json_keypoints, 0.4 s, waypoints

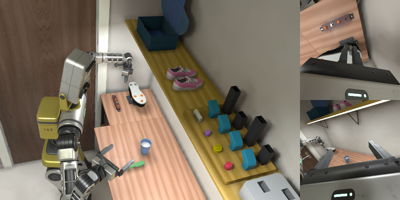R 299 -360 1301, 68 73 -7, 73 -68 2, 110. L 367 605 950, 0 0 -100, 32 95 0, 14. Base. Camera 226 -1117 2315, 15 73 -66, 99 -8 14
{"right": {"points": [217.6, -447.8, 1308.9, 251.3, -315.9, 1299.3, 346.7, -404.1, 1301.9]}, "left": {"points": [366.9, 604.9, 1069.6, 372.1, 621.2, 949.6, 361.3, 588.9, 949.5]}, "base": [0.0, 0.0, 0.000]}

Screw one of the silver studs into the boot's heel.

{"right": {"points": [218.1, -447.6, 1308.9, 251.7, -315.7, 1299.3, 347.2, -403.9, 1301.9]}, "left": {"points": [438.0, 615.5, 1067.6, 438.8, 625.5, 947.5, 436.8, 605.1, 947.6]}, "base": [0.3, -0.1, 0.000]}
